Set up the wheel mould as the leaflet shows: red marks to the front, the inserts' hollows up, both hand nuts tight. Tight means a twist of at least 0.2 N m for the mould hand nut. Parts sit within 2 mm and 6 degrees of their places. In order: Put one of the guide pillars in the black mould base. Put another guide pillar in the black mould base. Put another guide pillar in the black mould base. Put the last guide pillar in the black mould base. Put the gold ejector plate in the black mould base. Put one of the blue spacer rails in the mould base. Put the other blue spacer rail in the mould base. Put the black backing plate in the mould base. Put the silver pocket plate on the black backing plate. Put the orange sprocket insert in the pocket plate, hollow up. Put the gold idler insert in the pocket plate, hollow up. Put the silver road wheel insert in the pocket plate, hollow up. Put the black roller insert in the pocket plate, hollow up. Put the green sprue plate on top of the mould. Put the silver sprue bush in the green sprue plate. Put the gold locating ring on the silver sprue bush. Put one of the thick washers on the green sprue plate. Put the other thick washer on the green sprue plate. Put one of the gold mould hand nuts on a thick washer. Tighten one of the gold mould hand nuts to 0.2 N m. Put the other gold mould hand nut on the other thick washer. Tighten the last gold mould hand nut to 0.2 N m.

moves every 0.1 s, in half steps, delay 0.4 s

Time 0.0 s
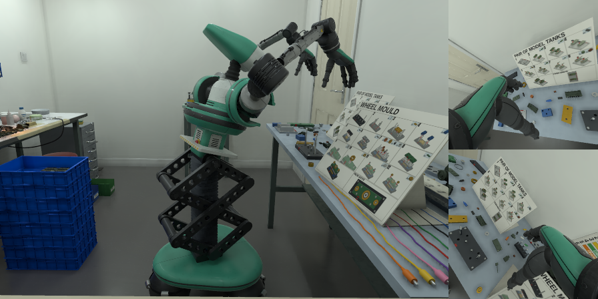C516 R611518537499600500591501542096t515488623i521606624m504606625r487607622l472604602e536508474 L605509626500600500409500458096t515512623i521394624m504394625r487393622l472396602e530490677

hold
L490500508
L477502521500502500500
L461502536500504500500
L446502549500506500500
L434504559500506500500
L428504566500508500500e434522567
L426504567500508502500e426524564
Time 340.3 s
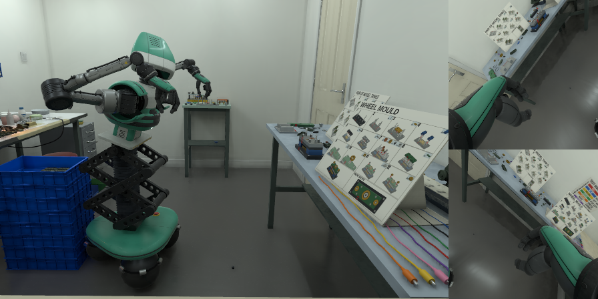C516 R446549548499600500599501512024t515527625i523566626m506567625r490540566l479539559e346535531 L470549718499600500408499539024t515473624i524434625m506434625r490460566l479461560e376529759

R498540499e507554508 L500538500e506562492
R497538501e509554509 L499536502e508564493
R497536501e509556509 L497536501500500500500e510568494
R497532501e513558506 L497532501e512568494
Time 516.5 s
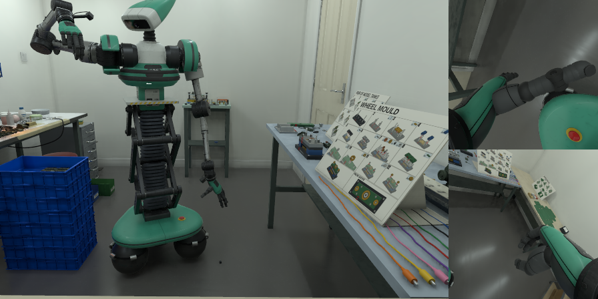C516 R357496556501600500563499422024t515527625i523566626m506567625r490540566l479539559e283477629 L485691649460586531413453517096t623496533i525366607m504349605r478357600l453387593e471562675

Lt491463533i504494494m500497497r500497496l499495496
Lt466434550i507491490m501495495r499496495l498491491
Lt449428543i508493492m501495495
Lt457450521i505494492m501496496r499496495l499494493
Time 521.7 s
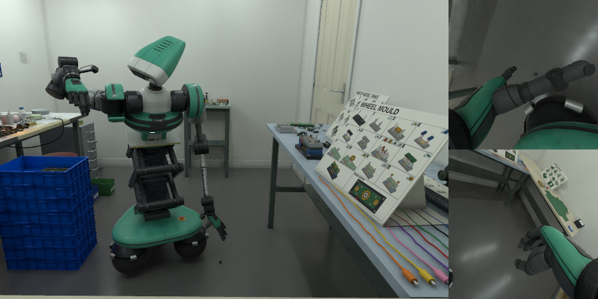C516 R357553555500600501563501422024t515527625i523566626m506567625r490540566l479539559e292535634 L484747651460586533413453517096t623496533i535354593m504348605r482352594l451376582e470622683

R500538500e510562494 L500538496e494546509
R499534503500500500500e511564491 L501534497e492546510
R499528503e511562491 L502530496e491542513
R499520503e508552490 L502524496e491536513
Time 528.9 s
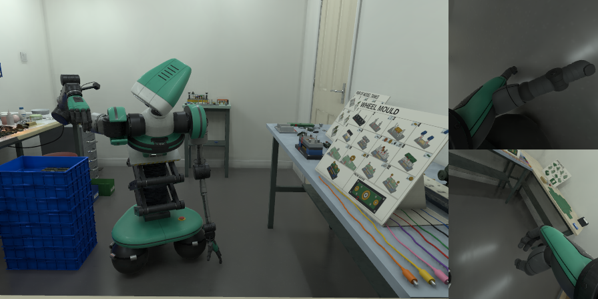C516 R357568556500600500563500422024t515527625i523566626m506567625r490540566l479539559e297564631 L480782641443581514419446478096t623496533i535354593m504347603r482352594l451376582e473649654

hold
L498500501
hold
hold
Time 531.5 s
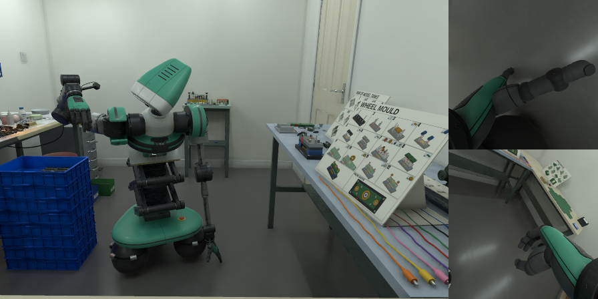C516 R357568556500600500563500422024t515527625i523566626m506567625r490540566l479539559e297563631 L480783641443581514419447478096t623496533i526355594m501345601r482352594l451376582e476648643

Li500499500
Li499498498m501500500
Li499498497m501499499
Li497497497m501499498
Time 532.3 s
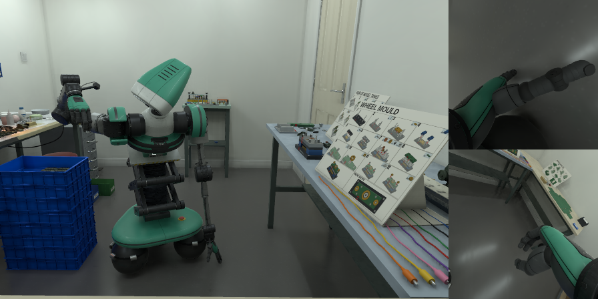C516 R357568556500600500563500422024t515527625i523566626m506567625r490540566l479539559e297563631 L480783641443581514418447478096t623496533i528359600m503343598r482352594l451376582e476648643

Li497498497m502497496
Li498498497e495506529
L500496500i499498497
L498490501i500499498
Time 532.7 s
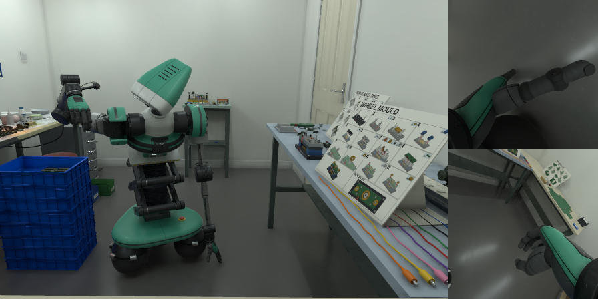C516 R357568556500600500563500422024t515527625i523566626m506567625r490540566l479539559e297563631 L480783641443581514419447478096t623496533i526356597m502345600r482352594l451376582e476648643

L502484499i501501500
L503482501i501503503e484500553
L500480500i500503504
L498480501
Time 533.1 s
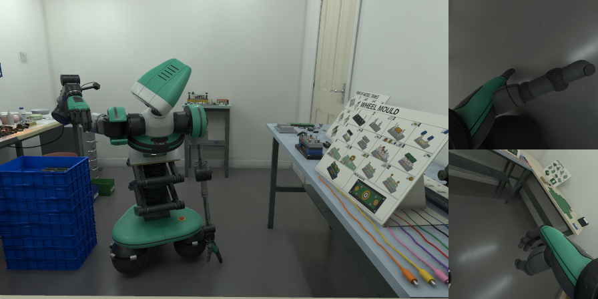C516 R357568556500600500563500422024t515527625i523566626m506567625r490540566l479539559e297563631 L479782641443581514419447477096t623496533i526354594m502343598r482352594l451376582e474649652

L500482500i498502503m501499498
L500488500i498502503m500498498
L500492500i499500500m500498497
L500496500i500498498
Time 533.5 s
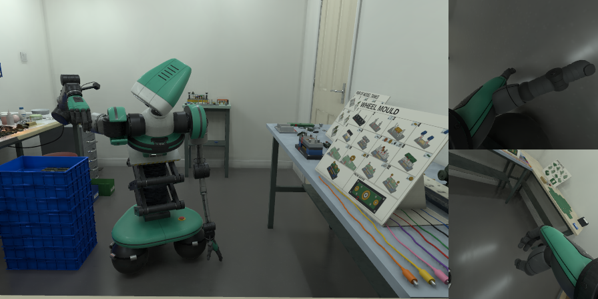C516 R357568556500600500563500422024t515527625i523566626m506567625r490540566l479539559e297563631 L480778641443581514418447478096t623496533i528357597m503343598r482352594l451376582e471649663

Li501498497
hold
hold
hold
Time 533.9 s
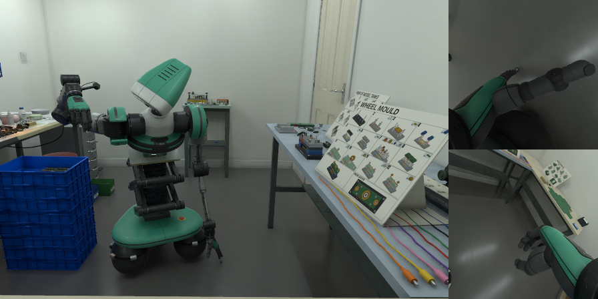C516 R357568556500600500563500422024t515527625i523566626m506567625r490540566l479539559e297563631 L480776641443581514418447478096t623496533i526359599m504342596r482352594l451376582e470649666

hold
L500498500
hold
hold
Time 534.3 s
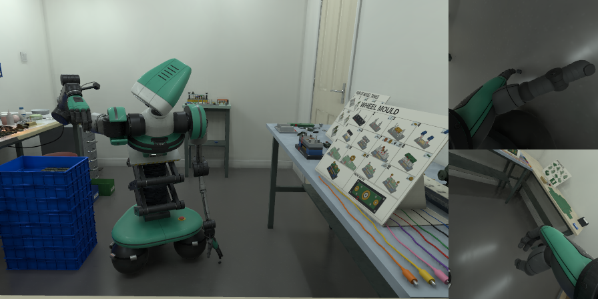C516 R357568556500600500563500422024t515527625i523566626m506567625r490540566l479539559e297564631 L480776641443581514418447478096t623496533i527357597m504341595r482352594l451376582e470649666

hold
L500492500r500501500
L500486500e506496520
L501482502e511494524
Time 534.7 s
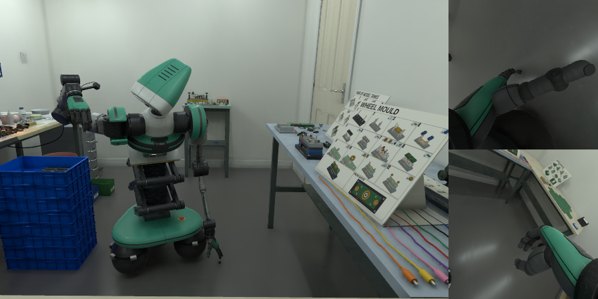C516 R357568556500600500563500422024t515527625i523566626m506567625r490540566l479539559e297564631 L480776641443581514418447478096t623496533i527357597m504341595r482352594l451376582e470649666

L500484500r500497496e510496522
L500490500
hold
Lr500499498
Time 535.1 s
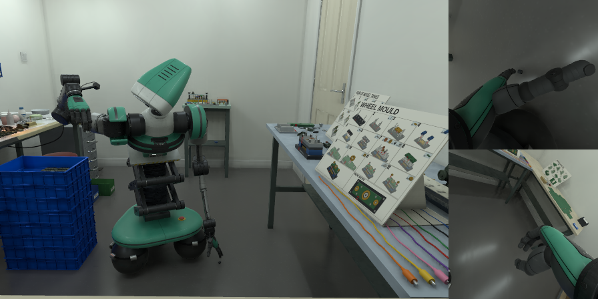C516 R357568556500600500563500422024t515527625i523566626m506567625r490540566l479539559e297563631 L480773641443581514418447478096t623496533i527357597m504341595r483355598l451376582e471648670

hold
Lt499485516i508497496m502502502r494499498
Lt484454541r494497496
Lt456427550i506498497
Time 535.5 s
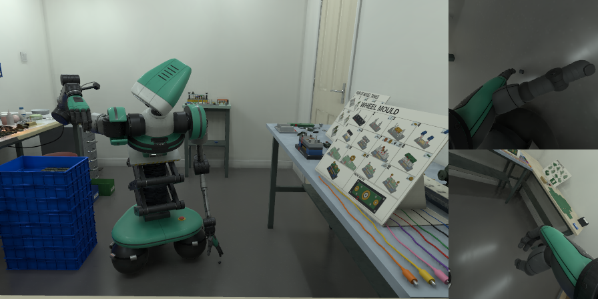C516 R357568556500600500563500422024t515527625i523566626m506567625r490540566l479539559e297564631 L480772641443581514418447478096t623496533i527357597m504341595r483353595l451376582e471648672

Lt450434537
Lt461458514
Lt480483502
Lt491493500
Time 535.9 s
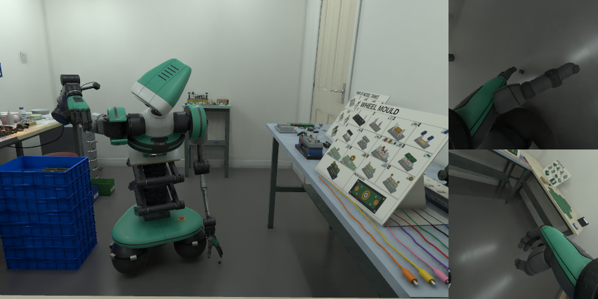C516 R357568556500600500563500422024t515527625i523566626m506567625r490540566l479539559e297564631 L480772641443581514419446478092t610455571i534354593m505343597r477352594l451376582e471648672

hold
hold
Lt507506499r505503503
Lt507502492
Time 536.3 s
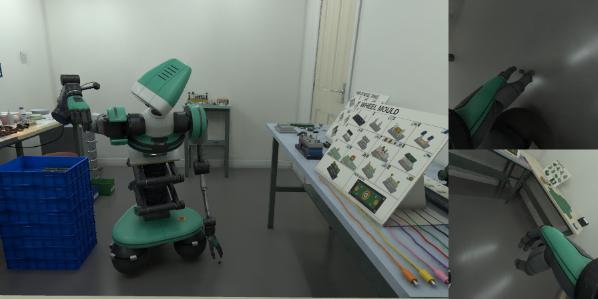C516 R357568556500600500563500422024t515527625i523566626m506567625r490540566l479539559e297564631 L480772641443581514419446478050t571414586i534354593m506343597r477352593l451376582e471648672

Lt507502492r505503503
Lt524519493
Lt528527494
Lt527528491
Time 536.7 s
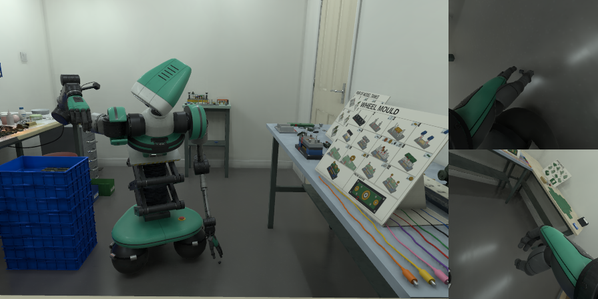C516 R357568556500600500563500422024t515527625i523566626m506567625r490540566l479539559e297564631 L480772641443581514419446478052t574415585i534354593m506343597r481354596l451376582e471648672

Lt520525484
Lt516522481
Lt513521480
Lt510522483
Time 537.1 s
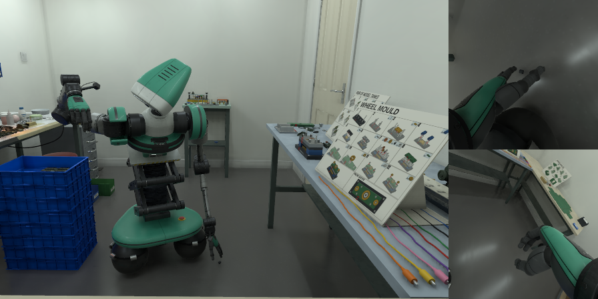C516 R357568556500600500563500422024t515527625i523566626m506567625r490540566l479539559e297564631 L480772641443581514419446478075t601438576i534354593m506343597r483355597l451376582e471648672

Lt507523483
Lt504524484
Lt501524486m499509510
Lt500517490
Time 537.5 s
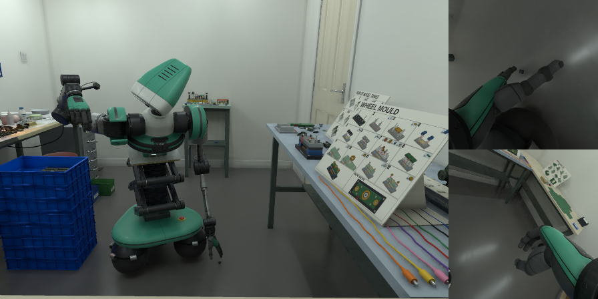C516 R357568556500600500563500422024t515527625i523566626m506567625r490540566l479539559e297564631 L480772641443581514419446478096t619464553i534354593m506343597r483355597l451376582e471648672

Lm499507508
hold
hold
hold
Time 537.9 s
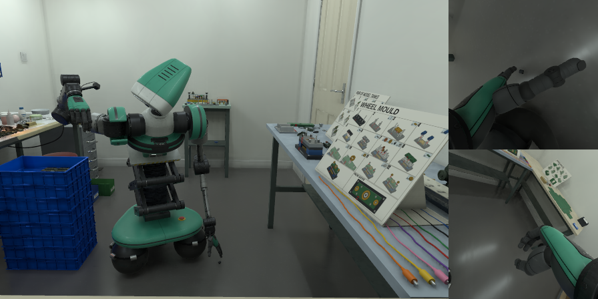C516 R357568556500600500563500422024t515527625i523566626m506567625r490540566l479539559e297564631 L480772641443581514419446478096t623492535i534354593m505350605r483355597l451376582e471648672

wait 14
B498497500
B495490500
B491484500
B491485500
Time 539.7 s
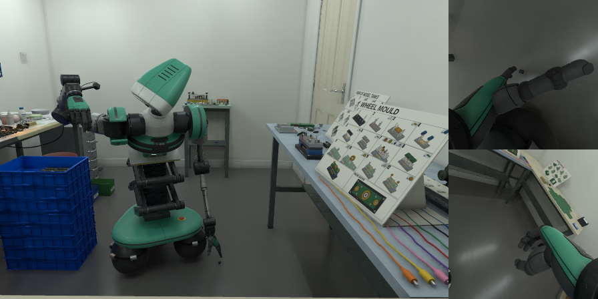C516 R357568556500600500563500422024t515527625i523566626m506567625r490540566l479539559e297564631 L480772641443581514419446478096t623494534i534354593m505352607r483355597l451376582e471648672

B495492500
hold
hold
hold
